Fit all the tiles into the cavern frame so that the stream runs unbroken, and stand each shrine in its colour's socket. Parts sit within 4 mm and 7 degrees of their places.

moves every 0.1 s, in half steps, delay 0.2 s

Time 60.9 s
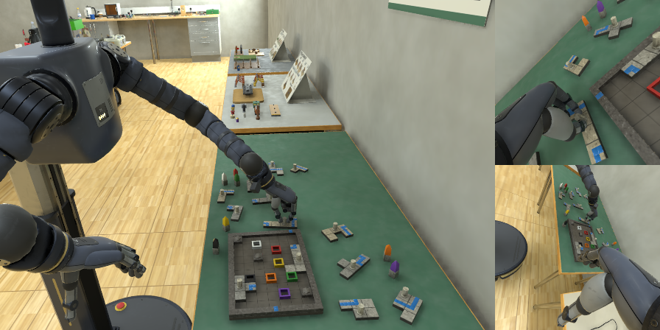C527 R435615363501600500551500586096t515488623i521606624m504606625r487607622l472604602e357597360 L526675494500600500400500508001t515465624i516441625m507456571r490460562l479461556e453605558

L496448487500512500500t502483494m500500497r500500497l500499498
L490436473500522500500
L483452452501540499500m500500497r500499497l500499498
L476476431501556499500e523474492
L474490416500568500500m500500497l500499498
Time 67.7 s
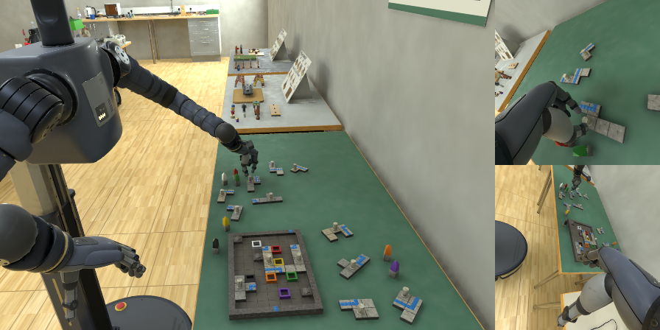C527 R435615363501600500551500586096t515488623i521606624m504606625r487607622l472604602e357597360 L498669567500600500433500426009t515470625i515436626m506457574r490460566l478461559e420598597

hold
L499522499
L499540499
L499530499
hold
hold
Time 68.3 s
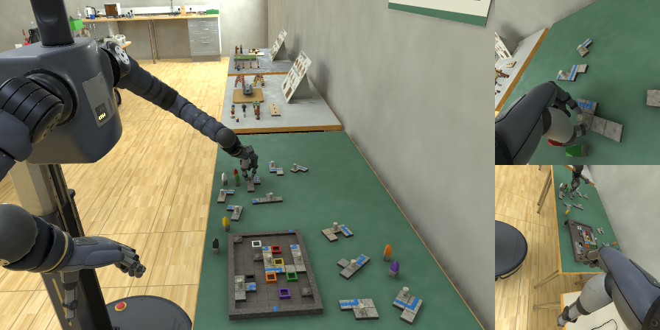C527 R435615363501600500551500586096t515488623i521606624m504606625r487607622l472604602e357597360 L498675566500600500433500426009t515470625i515436626m506457574r490460566l478461559e420601595

L499500501
Lt500495500i501505500
Lt500494500i501506500
L500502500i501506500
Li500504500
Lt501493498i501507498m500500499
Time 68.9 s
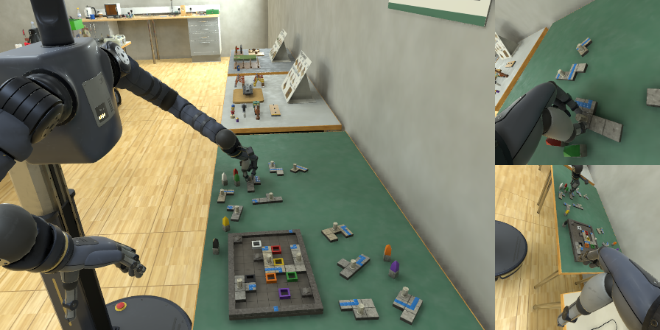C527 R435615363501600500551500586096t515488623i521606624m504606625r487607622l472604602e357597360 L498675566500600500433500426003t515467625i516440626m506457574r490460566l478461559e420601595

L500502500t501487495i502513495m500500497r500500497l501500498
Lt502482493i503518492
Li503517493m500500497r500500497l501499497
Lt502482494m500500497r500500497l501500497
L499498499i503517494m500500497r500500497
L500490494500502500500m500500497r500500497l500500498
L501476487500506500500
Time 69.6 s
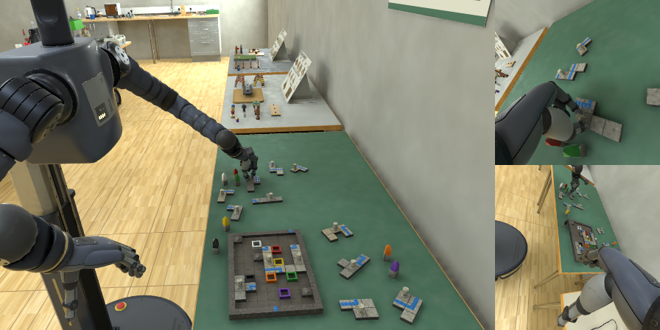C527 R435615363501600500551500586096t515488623i521606624m504606625r487607622l472604602e357597360 L498675567500600500433500426001t515465624i516442625m506456571r490460562l479460556e420601595

L506454466500516500500m500500497r500499497l500500498e511484509
L507440442501528499500e517482506
L509450415501540499500m500500497l500499498e521494493
L511472397500548500500m500500497r499499498e527506482
L512490387500554500500
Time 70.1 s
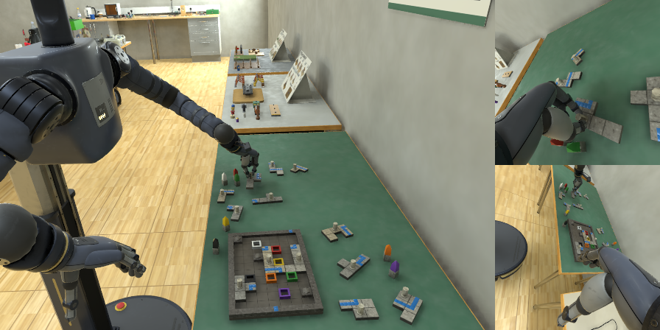C527 R435614363501600500551500586096t515488623i521606624m504606625r487607622l472604602e357597360 L499665557500600501422501438001t515465624i516441626m506456566r490459558l479461553e423598595

L513496386500554500500
L513498386500554500500m500499499r500499499l500499499
L513500386500556500500e540510461
L513500386499556499500e544506459
L513498386499554499500e544506456
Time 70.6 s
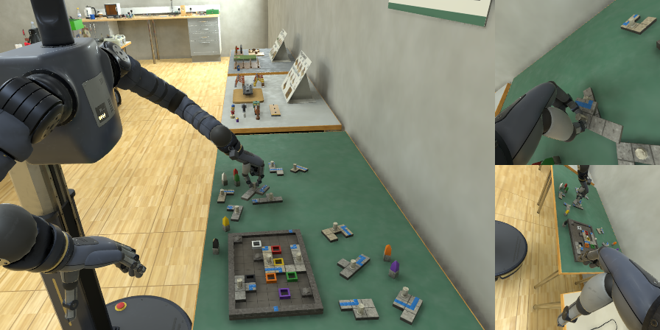C527 R435614363501600500551500586096t515488623i521606624m504606625r487607622l472604602e357597360 L503662525500600501401501484001t515465624i516441626m507456563r490458556l478459551e433603586

L512500387499554499500e547504451
L512498387499554499500
L512498387500554500500
L512500393500552500500
L509508410497544500500
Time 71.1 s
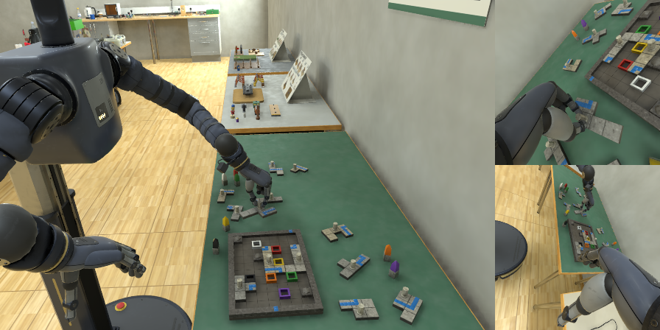C527 R435615363501600500551500586096t515488623i521606624m504606625r487607622l472604602e357597360 L507662494502600501407501536002t515465624i516441626m507455563r490458556l478458551e446603571

L507514431497532500500
L504518459499520499500
L502520482499510499500
L500518494
L499512499
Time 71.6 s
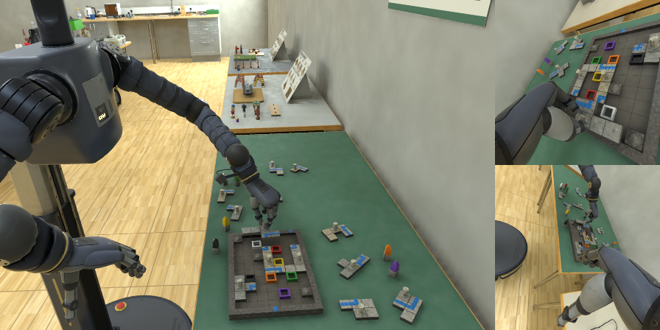C527 R436615363501600500551500586096t515488623i521606624m504606625r487607622l472604602e357597360 L509665475502600500423501563002t515465624i516441626m507455563r490458556l478458551e453603561

L500508500
hold
hold
hold
L501500504499500501500
